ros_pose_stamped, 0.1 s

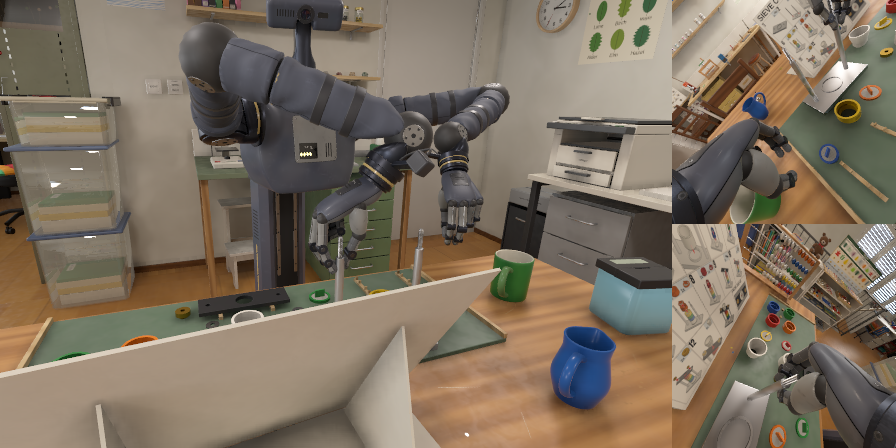R 522 -191 168, 1 -1 -100, -39 -92 0, 3, tips 9 38 123, 23 58 124, 6 55 124, -10 43 56, -22 42 51. L 470 128 142, 0 -1 -100, -86 51 0, 27, tips 15 -26 124, 23 -68 125, 7 -68 125, -10 -40 66, -21 -39 60. Base. Camera 977 -500 411, -79 53 -31, 55 84 2
right_pose: {position: {x: 0.5220, y: -0.1908, z: 0.1678}, orientation: {x: 0.980, y: -0.198, z: 0.006, w: 0.003}}
right_gripper: {position: 0.0033}
right_thumb: {thumb_x: 0.0089, thumb_y: 0.0382, thumb_z: 0.1231}
right_index: {index_x: 0.0234, index_y: 0.0578, index_z: 0.1244}
right_middle: {middle_x: 0.0059, middle_y: 0.0552, middle_z: 0.1236}
right_ring: {ring_x: -0.0097, ring_y: 0.0433, ring_z: 0.0557}
right_little: {little_x: -0.0221, little_y: 0.0419, little_z: 0.0509}
left_pose: {position: {x: 0.4697, y: 0.1278, z: 0.1419}, orientation: {x: 0.494, y: -0.869, z: 0.003, w: 0.001}}
left_gripper: {position: 0.0269}
left_thumb: {thumb_x: 0.0147, thumb_y: -0.0260, thumb_z: 0.1239}
left_index: {index_x: 0.0235, index_y: -0.0680, index_z: 0.1254}
left_middle: {middle_x: 0.0066, middle_y: -0.0678, middle_z: 0.1253}
left_ring: {ring_x: -0.0098, ring_y: -0.0400, ring_z: 0.0659}
left_little: {little_x: -0.0209, little_y: -0.0393, little_z: 0.0596}
base: {forward: 0.0000, left: 0.0000, turn_left: 0.000}

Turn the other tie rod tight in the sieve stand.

right_pose: {position: {x: 0.5239, y: -0.1928, z: 0.1685}, orientation: {x: 0.980, y: -0.199, z: 0.005, w: 0.002}}
right_gripper: {position: 0.0000}
right_thumb: {thumb_x: 0.0199, thumb_y: 0.0472, thumb_z: 0.1211}
right_index: {index_x: 0.0226, index_y: 0.0546, index_z: 0.1235}
right_middle: {middle_x: 0.0059, middle_y: 0.0538, middle_z: 0.1237}
right_ring: {ring_x: -0.0098, ring_y: 0.0435, ring_z: 0.0555}
right_little: {little_x: -0.0216, little_y: 0.0413, little_z: 0.0505}
left_pose: {position: {x: 0.4701, y: 0.1273, z: 0.1420}, orientation: {x: 0.495, y: -0.869, z: 0.003, w: 0.002}}
left_gripper: {position: 0.0270}
left_thumb: {thumb_x: 0.0148, thumb_y: -0.0258, thumb_z: 0.1239}
left_index: {index_x: 0.0236, index_y: -0.0687, index_z: 0.1250}
left_middle: {middle_x: 0.0066, middle_y: -0.0677, middle_z: 0.1253}
left_ring: {ring_x: -0.0099, ring_y: -0.0399, ring_z: 0.0659}
left_little: {little_x: -0.0215, little_y: -0.0394, little_z: 0.0594}
base: {forward: 0.0002, left: 0.0001, turn_left: 0.000}
